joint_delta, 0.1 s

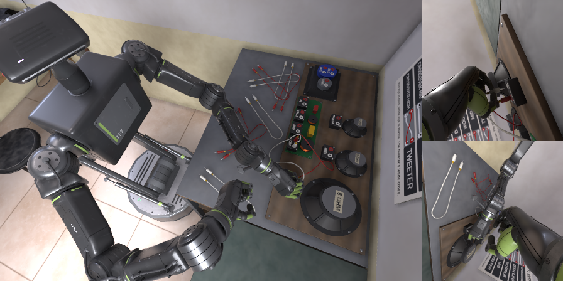R joints 68 34 -40 86 97 -78 -100, 577 -108 223, 68 35 -64, -54 83 -12, 10, tips 17 29 106, 18 65 107, 6 44 74, -10 40 66, -21 39 60. L joints 58 10 -60 69 -3 -45 -15, 722 37 74, 79 43 -43, -49 87 -4, 0, tips 18 -35 106, 19 -56 108, 7 -45 64, -10 -43 57, -22 -42 52. Torso joints 303. Base. Camera 568 -240 807, -24 40 -88, 93 36 -9

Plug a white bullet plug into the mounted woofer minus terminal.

R500500500500500500500501t500500500i500501500m499500500r500500500l500500500 L495498500493492508505499t500496498i500503498m500500500r500500500l500500500
